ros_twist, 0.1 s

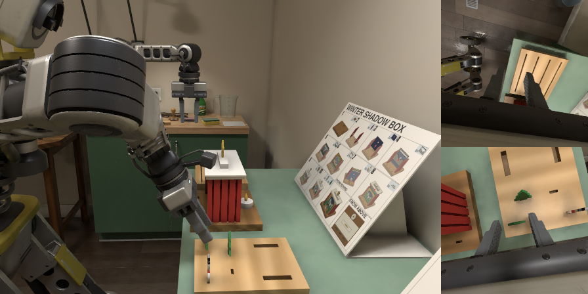R 421 -140 60, 50 -4 -87, -8 -100 0, 48. L 414 336 190, 0 0 -100, 100 -6 0, 34. Base. Camera 359 -724 409, 14 95 -29, 99 -14 2

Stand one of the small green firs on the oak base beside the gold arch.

right_twist: {linear: {x: 0.002, y: -0.010, z: -0.060}, angular: {x: 0.00, y: 0.00, z: 0.00}}
right_gripper: {position: 0.048}
left_twist: {linear: {x: 0.000, y: 0.000, z: 0.000}, angular: {x: 0.00, y: 0.00, z: 0.00}}
left_gripper: {position: 0.034}
cmd_vel: {linear: {x: 0.000, y: 0.000}, angular: {z: 0.00}}
